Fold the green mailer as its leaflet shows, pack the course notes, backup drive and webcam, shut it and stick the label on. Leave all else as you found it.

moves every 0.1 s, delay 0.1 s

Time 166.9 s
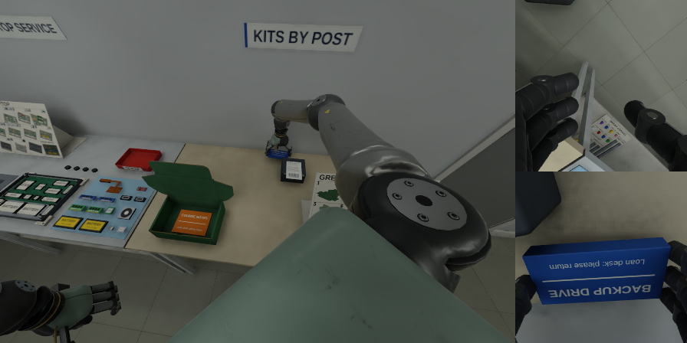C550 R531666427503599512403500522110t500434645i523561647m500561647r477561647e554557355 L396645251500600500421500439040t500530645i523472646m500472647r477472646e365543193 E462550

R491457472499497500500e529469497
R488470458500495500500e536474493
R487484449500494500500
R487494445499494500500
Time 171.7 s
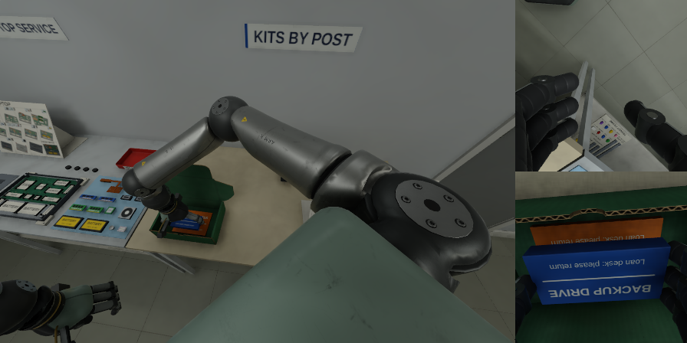C550 R429672323502599512401501513110t500434645i523561647m500561647r477561647e487559332 L396645252500600500421500439040t500530645i523472646m500472647r477472646e365543194 E462550

R501513499
hold
hold
hold
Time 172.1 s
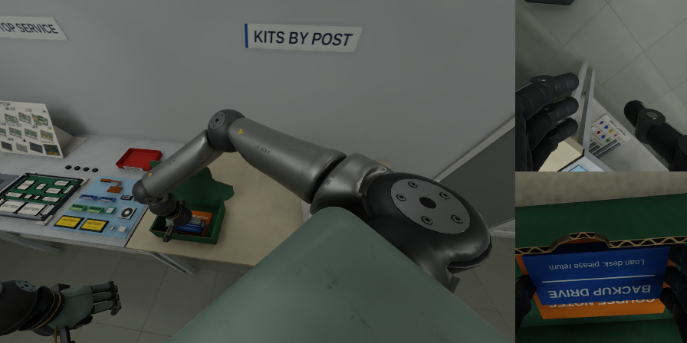C550 R429676323502599512401500513110t500433645i523561647m500561647r477560647e486561332 L396645252500600500421500439040t500530645i523472646m500472647r477472646e365543194 E462550

R502501500t500509502i500495501m500495501r500495501
R502502500t500503500i500498500m500498500r500498500
Rt500499500i500501500m500501500r500501500
R502502500
Ri500501500m500501500r500501500
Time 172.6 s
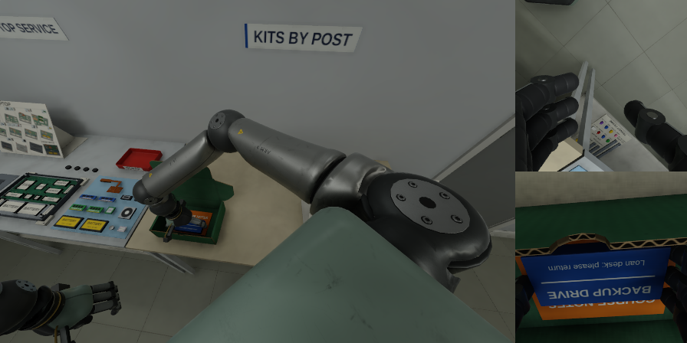C550 R429676323502599512401500512113t500432644i523562646m500562646r477562646e486562332 L396645252500600500421500439040t500530645i523472646m500472647r477472646e365543194 E462550

Rt500500501i500501500m500501500r500501500
Rt500498500i500503500m500503500r500503500
Rt500494500i500506500m500507500r500508500
Rt500495500i500511500m500507500
Rt500497500i500510500m500506500r500506500
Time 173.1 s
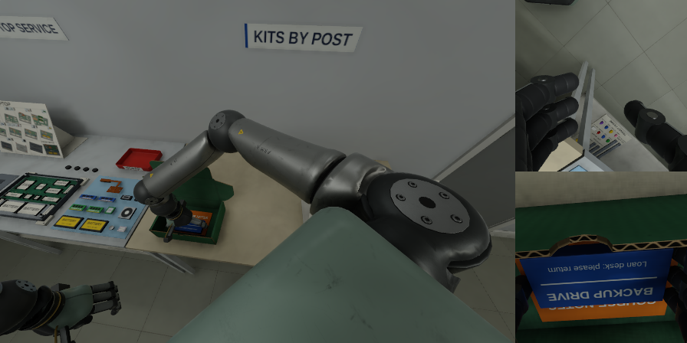C550 R429676323501599512401500513125t500426644i523569646m500569646r477569646e486562332 L396645252500600500421500439040t500530645i523472646m500472647r477472646e365543194 E462550

Ri500504500
Ri500498500
Rt500501500
R502498500
hold
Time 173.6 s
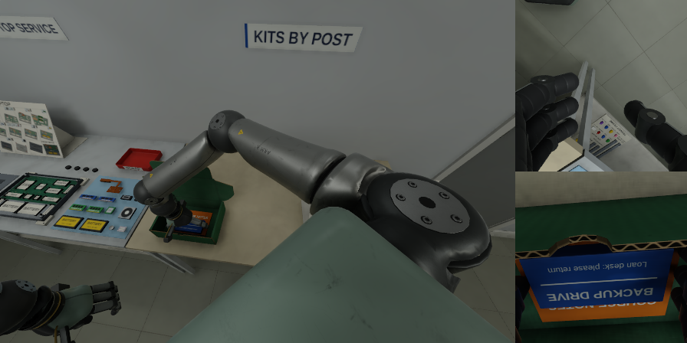C550 R429676323502599512401500513126t500427644i523571646m500572646r477572646e486562332 L396645252500600500421500439040t500530645i523472646m500472647r477472646e365543194 E462550

R502499500
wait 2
R502482500
R502464500
R504453499
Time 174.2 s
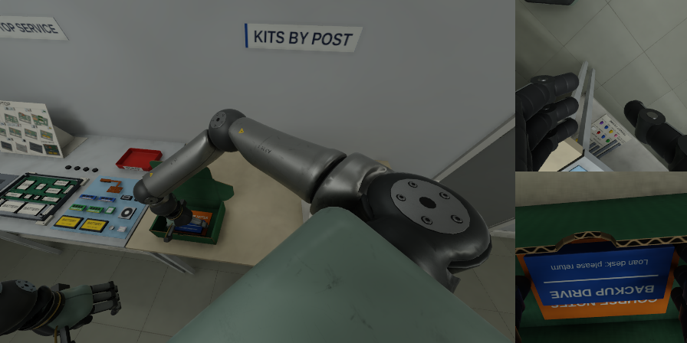C550 R429671323501599512401500513126t500427644i523571646m500572646r477572646e488557334 L397645252500600500421500439040t500530645i523472646m500472647r477472646e366543194 E462550

R511451498500499500500e510467510 Le500500501
R528461498500496500500
R545478497499494499500
R554490496498493499500
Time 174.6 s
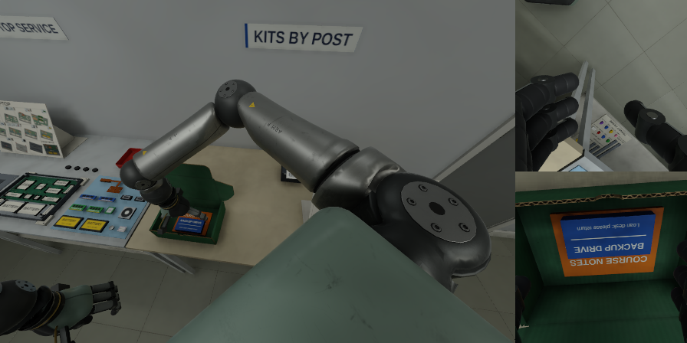C550 R440653322501599512400500507126t500427644i523571646m500572646r477572646e498545342 L397645252500600500421500439040t500530645i523472646m500472647r477472646e366543194 E462550

R556496497499493500500
R557498496499493500500e539494519
R556498496499493499500e538494516
R556499495499493499500e541496515
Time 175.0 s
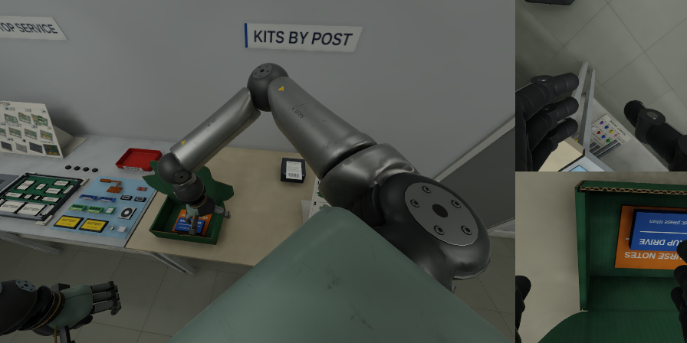C550 R460652321499599511400499498126t500427644i523571646m500572646r477572646e515542350 L396645252500600500421500439040t500530645i523472646m500472647r477472646e365543194 E462550

R557499496499493499500e543498513
R556499496499493499500e545500511
R556498497499493499500e548498509
R556499503499494500500e557498506
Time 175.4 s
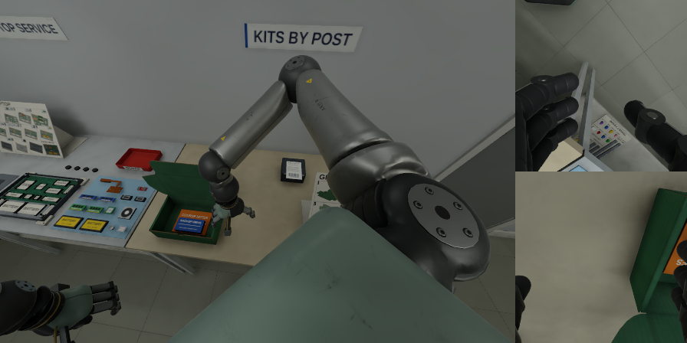C550 R485651319499600510401500487126t500427644i523571646m500572646r477572646e535541355 L396645252500600500421500439040t500530645i523472646m500472647r477472646e365543194 E462550

R553498511499495500500e566501502
R545499523499499499500e572512497
R537499536500503499500e572513490
R531499545500506500500e562507485
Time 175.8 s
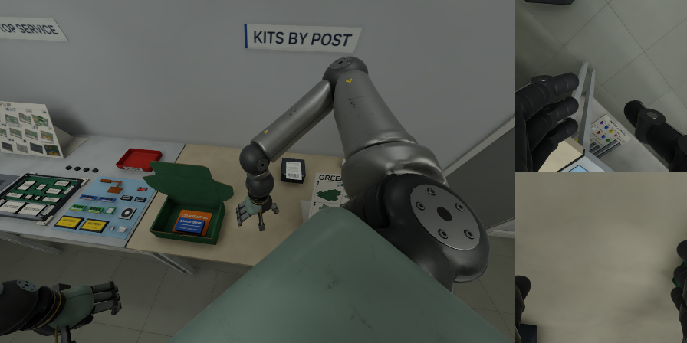C550 R507651329499600509401500484126t500427644i523571646m500572646r477572646e566545353 L396645252500600500421500439040t500530645i523472646m500472647r477472646e365543194 E462550

R524498548500506500500e548500485
R521497550500507500500
R521499551501507499500
R521498551501507499500
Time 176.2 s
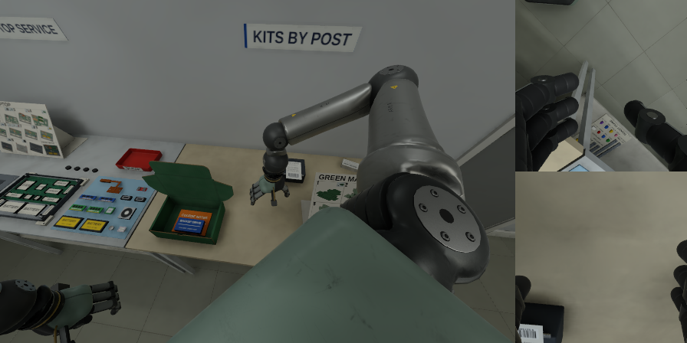C550 R516650348499600508400500492126t500427644i523571646m500572646r477572646e584546347 L396645252500600500421500439040t500530645i523472646m500472647r477472646e365543194 E462550

R521498550500507500500
R521498549500507500500
R522498550501507500500
R524498548501507500500
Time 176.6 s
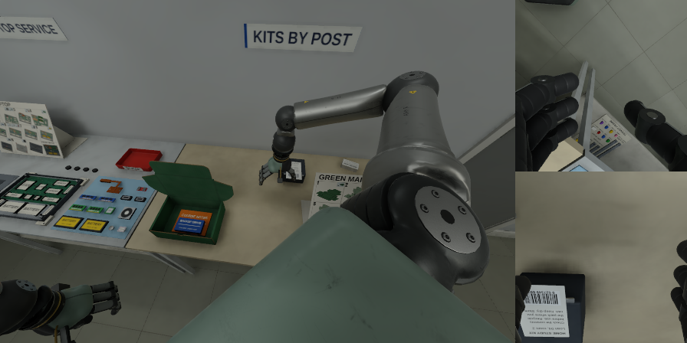C550 R525650370500600508400500503126t500427644i523571646m500572646r477572646e589547344 L396645252500600500421500439040t500530645i523472646m500472647r477472646e365543194 E462550

R528498546501508500500
R536498539501508500500
R543498529501507500500
R549499518501507500500
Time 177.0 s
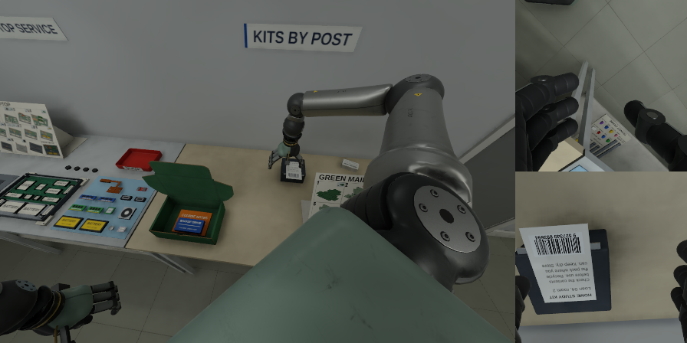C550 R539649389501600508401500514126t500427644i523571646m500572646r477572646e594548341 L396645251500600500421500439040t500530645i523472646m500472647r477472646e365543194 E462550

R553499510501507499500
R555499506501506499500
R554499504501506500500
R555500504501506500500
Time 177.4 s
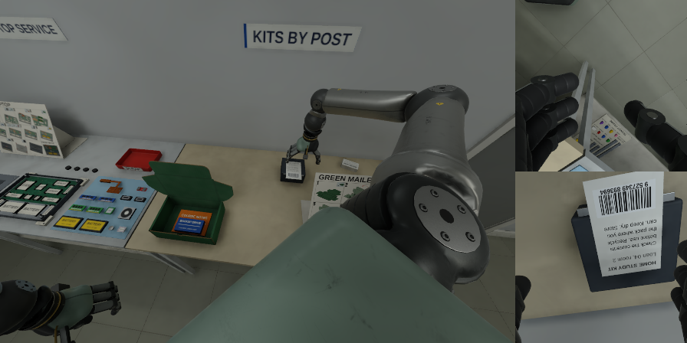C550 R565649394502600509403500525126t500427644i523571646m500572646r477572646e605551332 L396645252500600500421500439040t500530645i523472646m500472647r477472646e364543194 E462550

R554500505500506499500
R554500505500506499500
R555499505501506500500
R554499505501506500500
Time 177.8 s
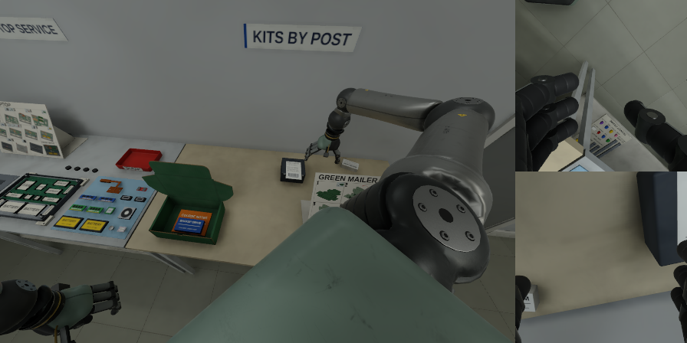C550 R586650397503600509405500532126t500427644i523571646m500572646r477572646e611553325 L396645252500600500421500439040t500530645i523472646m500472647r477472646e364543194 E462550

R554499505501507499500
R554499505501507499500
R554499505500506499500
R555499505500506499500
